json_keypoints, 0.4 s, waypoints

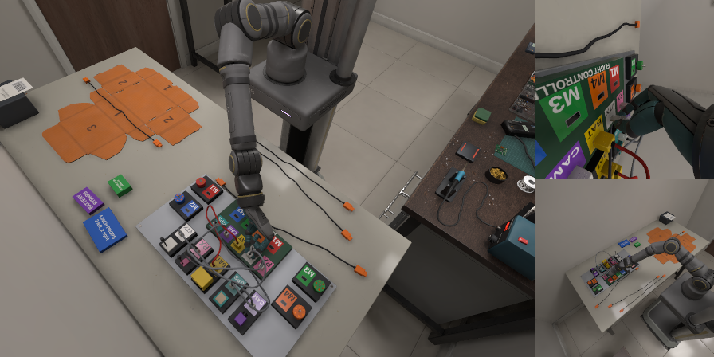R 574 341 42, 67 7 -74, -12 99 -1, 0, tips 13 32 103, 13 51 106, 6 38 53. Base. Camera 748 511 696, -45 -36 -82, -67 74 5
{"arm": {"points": [493.1, 332.2, 130.4, 574.8, 331.1, 41.9, 572.5, 351.0, 41.8], "thumb": [12.6, 32.5, 103.3], "index": [13.2, 51.3, 106.5], "middle": [5.8, 38.0, 52.8]}, "base": [0.0, 0.0, 0.000]}

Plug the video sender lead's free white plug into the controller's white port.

{"arm": {"points": [494.5, 326.2, 123.8, 576.1, 328.1, 35.2, 573.7, 348.0, 35.8], "thumb": [17.8, 54.4, 92.9], "index": [18.0, 24.0, 93.7], "middle": [5.7, 38.0, 52.8]}, "base": [0.0, -0.4, 0.000]}
